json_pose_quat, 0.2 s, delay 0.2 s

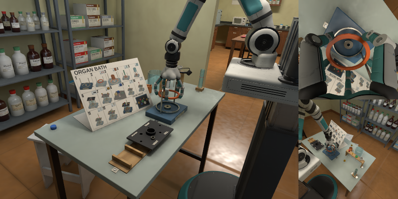R 435 52 126, 0 0 -100, 43 90 0, 115, tips 0 -67 147, 63 -21 146, 38 53 147, -39 52 146, -63 -21 146. Base. Camera 119 1001 552, 37 -82 -43, -90 -43 5
{"arm": {"position": [0.435, 0.052, 0.126], "rotation": [0.001, -0.220, -0.975, 0.001], "gripper": 0.115, "thumb": [0.000, -0.067, 0.147], "index": [0.063, -0.021, 0.146], "middle": [0.038, 0.053, 0.147], "ring": [-0.039, 0.052, 0.146], "little": [-0.063, -0.021, 0.146]}, "base": [0.000, 0.000, 0.000]}

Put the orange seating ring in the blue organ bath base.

{"arm": {"position": [0.435, 0.052, 0.070], "rotation": [-0.001, -0.221, -0.975, 0.000], "gripper": 0.101, "thumb": [0.000, -0.061, 0.147], "index": [0.049, -0.014, 0.146], "middle": [0.030, 0.042, 0.147], "ring": [-0.030, 0.041, 0.146], "little": [-0.048, -0.016, 0.146]}}
